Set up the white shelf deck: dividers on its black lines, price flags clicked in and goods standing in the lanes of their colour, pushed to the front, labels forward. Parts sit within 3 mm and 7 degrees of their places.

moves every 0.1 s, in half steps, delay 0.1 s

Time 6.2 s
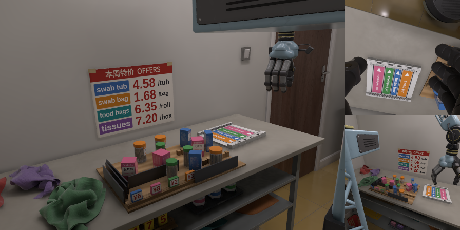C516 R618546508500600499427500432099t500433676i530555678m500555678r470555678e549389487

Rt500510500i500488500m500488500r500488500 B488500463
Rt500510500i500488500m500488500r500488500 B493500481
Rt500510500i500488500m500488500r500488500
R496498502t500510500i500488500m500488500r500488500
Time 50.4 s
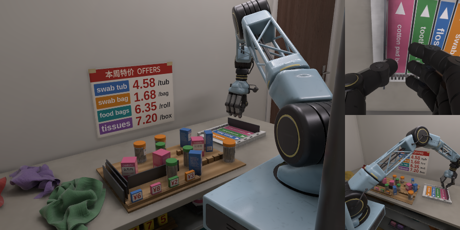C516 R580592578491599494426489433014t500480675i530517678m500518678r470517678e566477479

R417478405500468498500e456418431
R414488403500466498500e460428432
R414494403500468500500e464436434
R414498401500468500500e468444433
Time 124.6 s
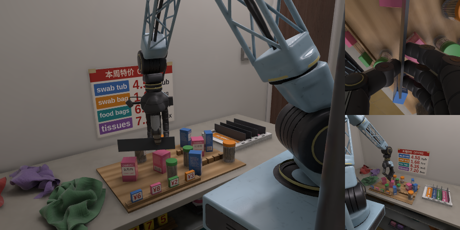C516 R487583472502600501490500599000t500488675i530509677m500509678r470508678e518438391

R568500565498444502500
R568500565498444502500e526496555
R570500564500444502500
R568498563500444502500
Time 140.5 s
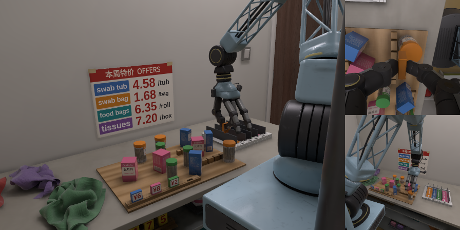C516 R556582503505600492555490417005t500484674i530596676m500512677r470594676e608443436

R578506588e600572551
R574510580500500498500e594574548
R567516575e584578547
R558538566e568578547
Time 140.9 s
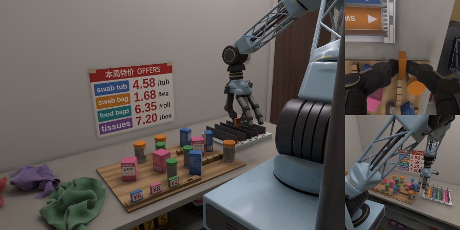C516 R571584521506599491556489418005t500484674i530596676m500512677r470594676e629459447

R546556551e551576544
R525558529e539564538
R509546511
R500524502
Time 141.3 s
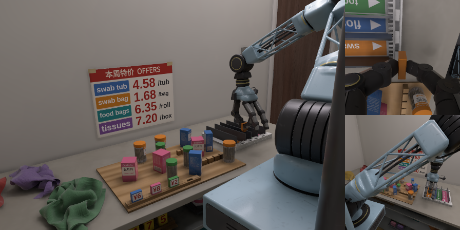C516 R579595528506599491555489417005t500484674i530596676m500512677r470594676e639473454

hold
R498500498
hold
hold
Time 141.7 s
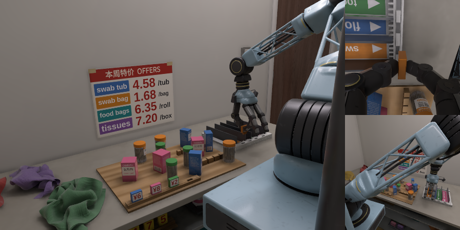C516 R578596528506599491555490417005t500484674i530596676m500512677r470594676e638473454

hold
hold
R498498498
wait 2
R500500500
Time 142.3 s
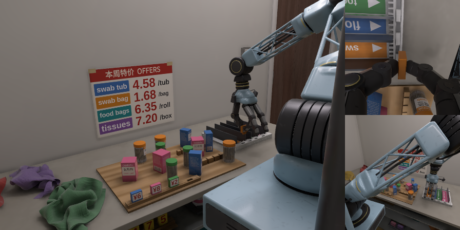C516 R578596528506599492555490417005t500484674i530596676m500512677r470594676e638472454

hold
R498512500500498502500
R498530500505498506500
R498546500507500505500
R498552498506500503500
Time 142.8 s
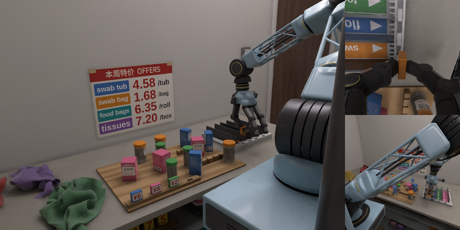C516 R578600528504600493556492418005t500484674i530596676m500512677r470594676e640475455

R498546500
R500534500
R500518500e507516507
R500508500e506510503
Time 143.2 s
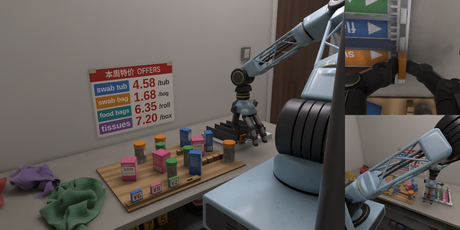C516 R577609528503600495557495418005t500484674i530596676m500512677r470594676e640478458

hold
hold
hold
hold
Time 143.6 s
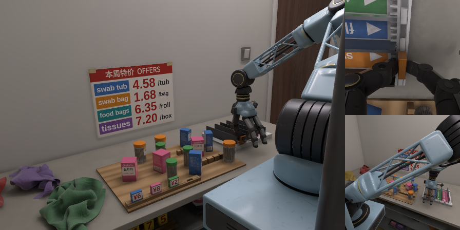C516 R577610528503600495557495418005t500484674i530596676m500512677r470594676e641479458

R500510500
R500522500
R500530500
R500536500
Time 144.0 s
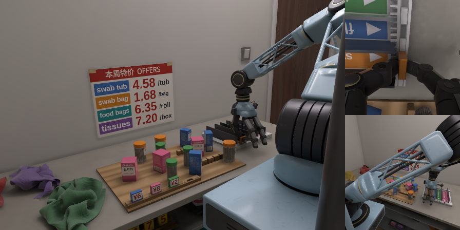C516 R577611528503600496557495418004t500485674i530596676m500512677r470594676e640479459

R502526498
R502512498
R502502498
R502494498
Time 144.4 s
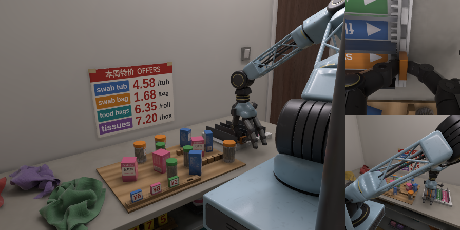C516 R577611528503600496557495418004t500485673i530596676m500513677r470594676e640479458

R500494498
R500494500
hold
hold
